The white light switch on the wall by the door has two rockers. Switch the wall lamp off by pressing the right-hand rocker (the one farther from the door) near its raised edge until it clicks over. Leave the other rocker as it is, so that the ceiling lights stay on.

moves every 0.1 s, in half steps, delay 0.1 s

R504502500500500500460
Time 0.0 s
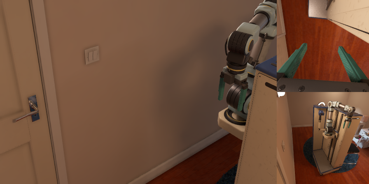C533 R587701535500600500563500423080e642639607

R493504509502500502460
R474506527507500505460
R452506548513500510460
R433508566514500514460
R424510575516500514460
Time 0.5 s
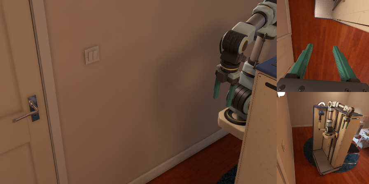C533 R579702542495600507563508423048e642639607

R422510579518500514460
R422510579520500517466
R422510579520500517500
R422510577520500517500
R422508577520500517500
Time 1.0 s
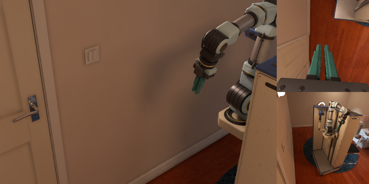C533 R556705564482596523561529426003e641638606

R422508577518500516500
R422508579518500516500
R422508579520500517500
R422508577520500517500
R420508577518500516500
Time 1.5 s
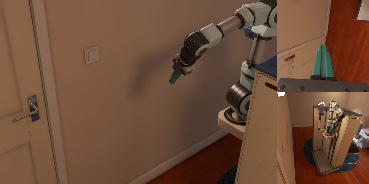C533 R534707585470587539555549433000e636637602

R422506577518500516500
R422506577520500517500
R422506575520498519500
R422506577518498518500
R422506577518500516500
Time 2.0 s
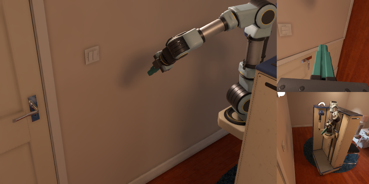C533 R512709606458574553547567443000e626636598

R422506577518500516500
R422506575518500516500
R422504575520500517500
R422504575520500517500
R422504575518498516500
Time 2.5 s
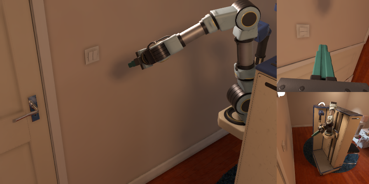C533 R490710627450558564537582455000e610637596

R422504575518498516500
R427504570518498516500
R431506566518500516500
R443504555514500514500
R457502541511498509500
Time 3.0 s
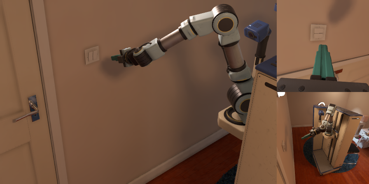C533 R469712647443540572525592469000e590642595

R477500525507498507500
R493500509
hold
hold
hold
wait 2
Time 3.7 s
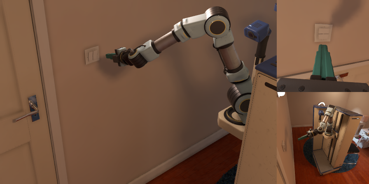C533 R464712651441535573522594473000e583645596

R508502499
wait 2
R504502502
R494512519
R483522542
R472532563
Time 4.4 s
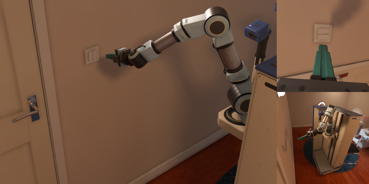C533 R463713653441534573522594473000e582645596

R465534574
R463532574
R465524568
R469516555
R476508543
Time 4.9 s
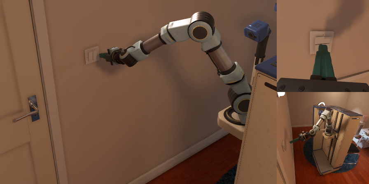C533 R452721671441535573522594473000e568653601

R484502530
R489500521
R492500515
R494500515
R499502510
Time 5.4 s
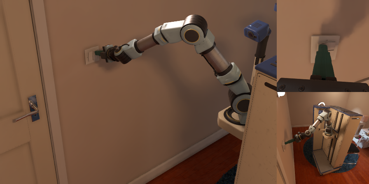C533 R446722680441535573522594473000e563657604

hold
hold
R516500486
R530500467500500500540
R549492446500500500540
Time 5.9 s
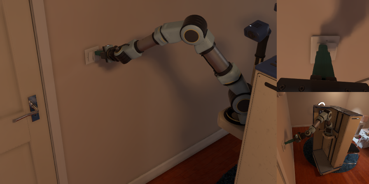C533 R447722678441535573522594473000e563657604

R561484431500502502540
R566478424500502502540
R564476425500500500540
R558474435500500498540
R552474442500502500540
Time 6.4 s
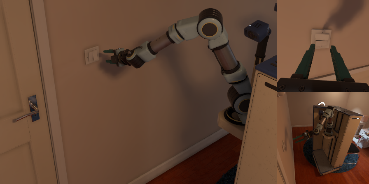C533 R462717660441534573522594473044e577647598

R540480455500502500532
R528486471
R516494488
R509498495
R504500499
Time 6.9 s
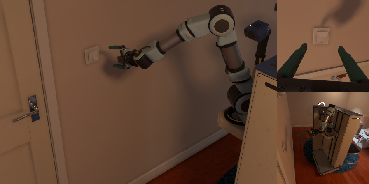C533 R470713651441534573522594473080e587643595

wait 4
R506500501
hold
hold
hold
R504500500
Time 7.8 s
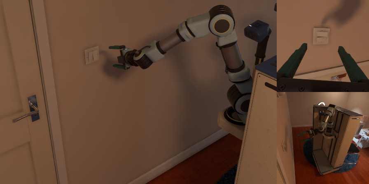C533 R470712651441534573522594473080e587643595

hold
hold
hold
hold
hold
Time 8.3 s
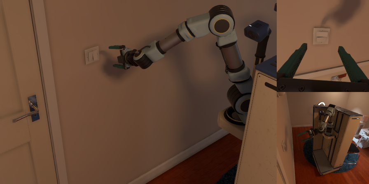C533 R469712651441534573522594473080e587643595

done
